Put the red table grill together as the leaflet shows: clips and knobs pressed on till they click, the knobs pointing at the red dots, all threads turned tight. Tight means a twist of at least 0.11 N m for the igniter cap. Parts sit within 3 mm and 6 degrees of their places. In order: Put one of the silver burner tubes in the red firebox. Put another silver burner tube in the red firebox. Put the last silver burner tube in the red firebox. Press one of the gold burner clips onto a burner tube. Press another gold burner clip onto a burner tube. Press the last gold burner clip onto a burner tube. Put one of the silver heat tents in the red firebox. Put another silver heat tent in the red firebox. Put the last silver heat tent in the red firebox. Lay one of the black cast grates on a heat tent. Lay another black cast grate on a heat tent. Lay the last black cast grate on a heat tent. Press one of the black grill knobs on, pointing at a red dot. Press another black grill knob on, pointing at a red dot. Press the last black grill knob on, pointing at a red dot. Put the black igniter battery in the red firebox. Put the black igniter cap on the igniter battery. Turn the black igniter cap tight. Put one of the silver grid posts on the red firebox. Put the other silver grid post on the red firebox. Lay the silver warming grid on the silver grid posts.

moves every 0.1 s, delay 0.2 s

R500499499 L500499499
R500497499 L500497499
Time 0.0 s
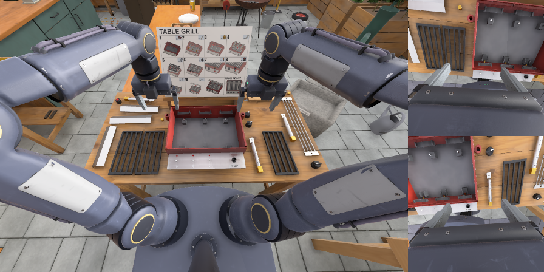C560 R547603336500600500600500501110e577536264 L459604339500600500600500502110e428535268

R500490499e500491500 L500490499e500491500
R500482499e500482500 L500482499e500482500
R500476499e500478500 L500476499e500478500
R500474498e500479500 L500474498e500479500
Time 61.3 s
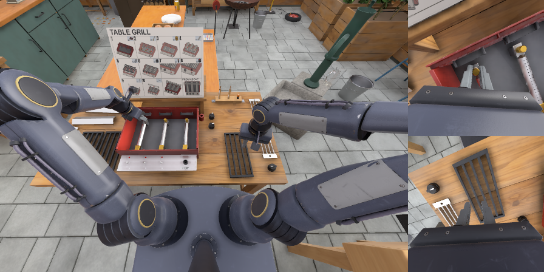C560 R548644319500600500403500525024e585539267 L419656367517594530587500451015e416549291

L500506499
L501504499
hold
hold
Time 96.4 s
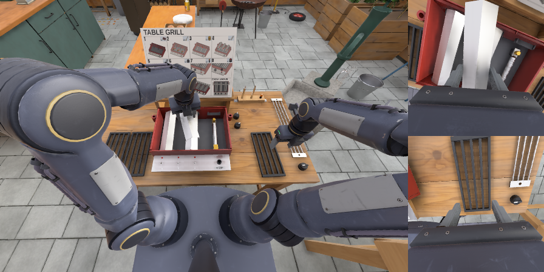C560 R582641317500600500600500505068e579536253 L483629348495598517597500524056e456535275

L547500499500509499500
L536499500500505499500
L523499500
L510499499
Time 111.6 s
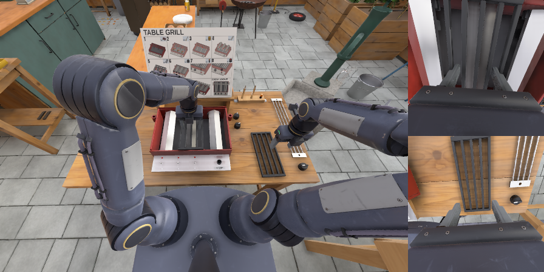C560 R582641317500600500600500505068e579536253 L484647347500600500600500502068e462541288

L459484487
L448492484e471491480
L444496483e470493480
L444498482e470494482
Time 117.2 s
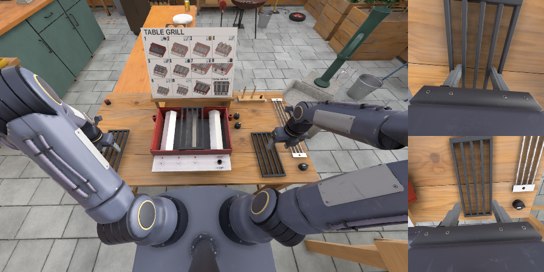C560 R582648320500600500600500505068e584538261 L385665325500600500600500502060e420546289

R500536506 L547465513
R500531503 L549467514e520488483
R500524500 L551470514e518492487
R500516499 L551472514
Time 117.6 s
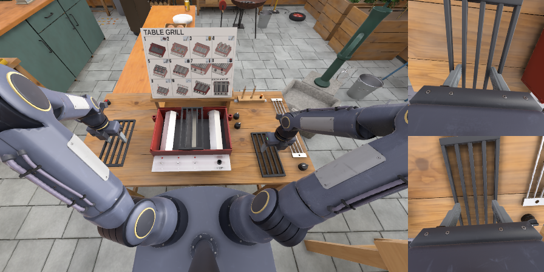C560 R581665324500600499600500505068e591546276 L401649330500600500600500502060e428538278

R500507499 L551474514
L551475514
L552475515
L551475515
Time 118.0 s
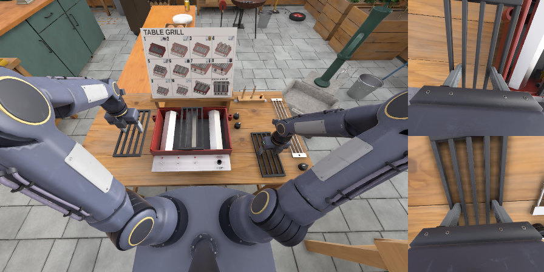C560 R581673325500600500600500505068e593550282 L423638336500600500600500503060e435535273

L547477513
L541479511
L533482509
L524486506
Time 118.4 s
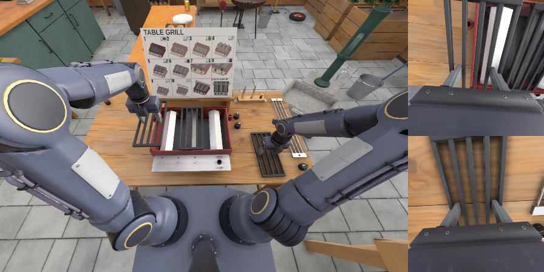C560 R581673325500600500600500505068e593549282 L445628343500600500600500502060e442534273

L513491503
hold
hold
hold
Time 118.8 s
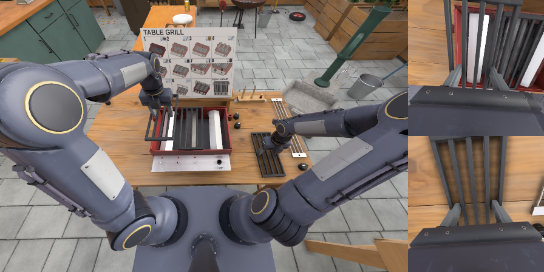C560 R581673325500600500600500505068e593549282 L456624346500600500600500502060e447534274

hold
R500500499
L499497499
L498497499
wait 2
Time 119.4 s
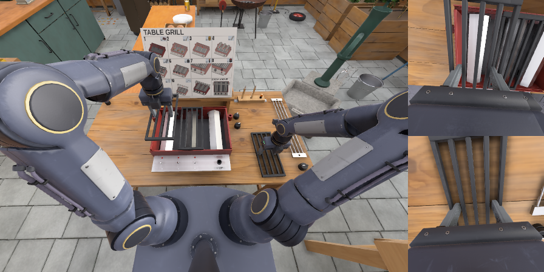C560 R581673325500600500600500505068e593549282 L456624346500600500600500502060e447534274

hold
L500508498499500501500
L500520498499500503500e514504511
L499528498499500504500
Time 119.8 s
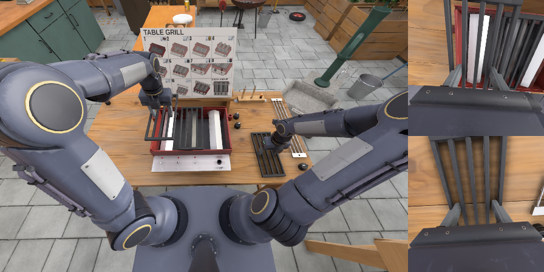C560 R581673325500600500600500505068e593549282 L456624346500600500600500502060e446534274

L499528499499500504500
L499524498499500503500
L499518498499500502500
L499511499
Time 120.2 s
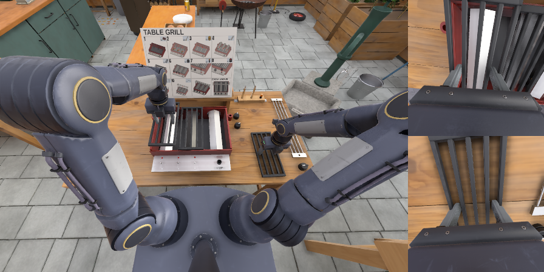C560 R581673325500600500600500505068e593549282 L455638346494600498600506502060e452536280

L499506499500500501500
L500501500
L500498501
L500498501501500500500
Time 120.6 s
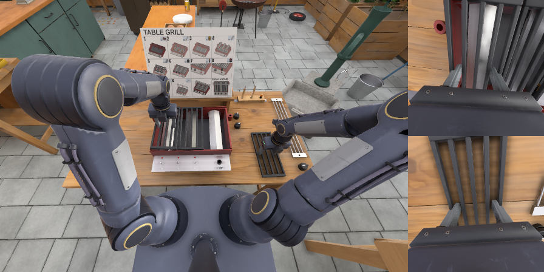C560 R581673325500600500600500505068e593549282 L455644346492600497600508502060e455538284

L500500500502500500500
L501499500502500500500
L502498500
L502498499501500497500
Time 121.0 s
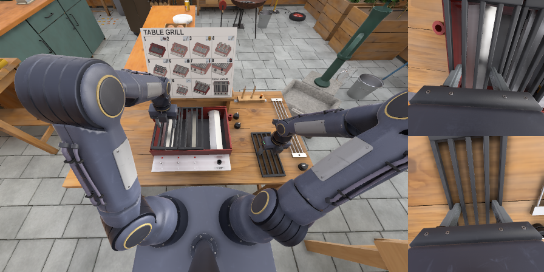C560 R581673325500600500600500505068e593549282 L455645346492600499600508502060e455538285

L501499499501500495500
L500500499500500494500
L500501499500500496500
L499500499500500498500
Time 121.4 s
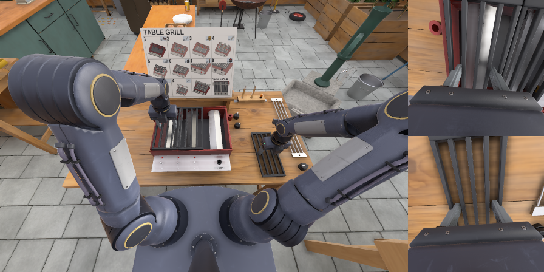C560 R581673325500600500600500505068e593549282 L456645346497600500600503502060e454538284

hold
hold
hold
R499499499500500500460 L500500499500500500510
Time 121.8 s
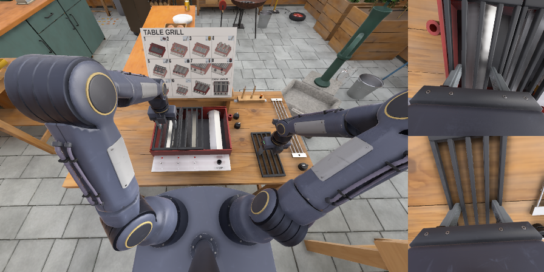C560 R581673325500600500600500505068e593549282 L456646346500600500600500502060e452538285

R499499499500500500460 L500500499500500500508
R499499499500500500460
hold
R500499499500500500490
R500499499500500500490
R500493500500500500490 L497493498
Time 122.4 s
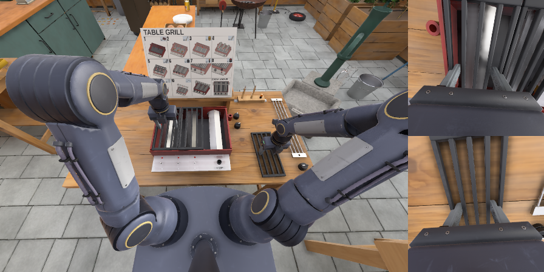C560 R581673325500600500600500505060e593549282 L456646347500600500600500502068e452539285

R499481500 L494482496
R492466502 L482478491
R481455505 L464485484
R468453510 L450494478
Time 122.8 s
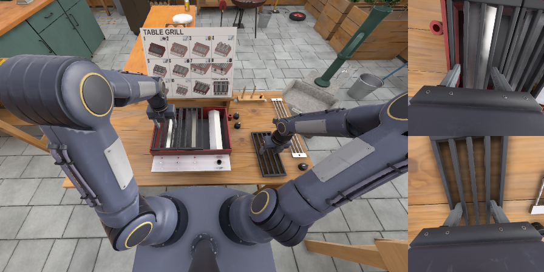C560 R581670324499600499600501505060e592548280 L455643346500600500600500502068e450537282

R458456514 L444500476
R451460516 L443503475
R449464516501501500500 L443506475500500500500
R447467517501501500500 L446507476
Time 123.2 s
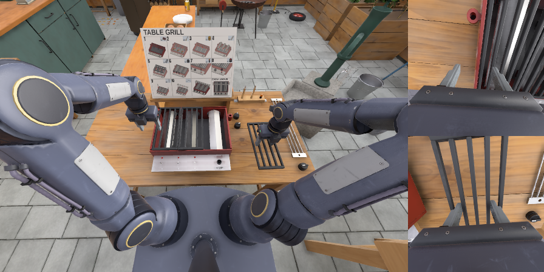C560 R569653329500600499600500505060e586542273 L436639338500600500600500502068e439535274

R446470517 L451507478
R445470518 L458506480e491501497
R445471518501501500500 L467504484
R447472517 L479502490
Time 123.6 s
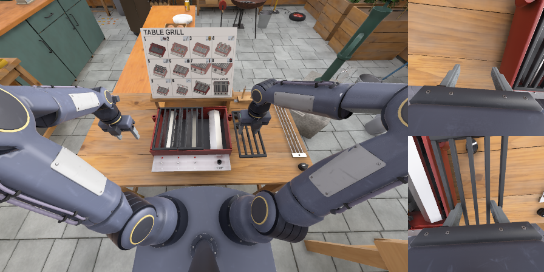C560 R546639336500600499600500503060e581541278 L413642328501600500600499502068e429535269

R451474515e483508526 L490501495
R460478512500500501500e484508523
R469482510
R479487506
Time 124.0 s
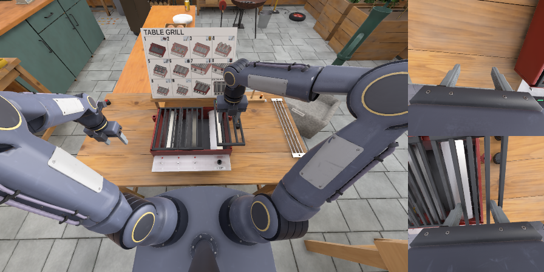C560 R524628344501600500600499502060e574543290 L403644323501600500600499502068e428535268

R491492502
hold
hold
hold
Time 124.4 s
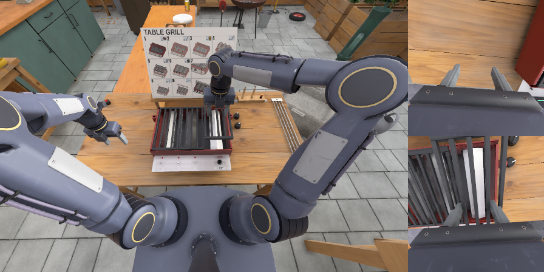C560 R514624347500600499600500502060e569545295 L403644323500600500600500502068e428535268

hold
hold
L501499499
hold
L501499499
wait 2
R501508499500500499500
R501520498500500497500
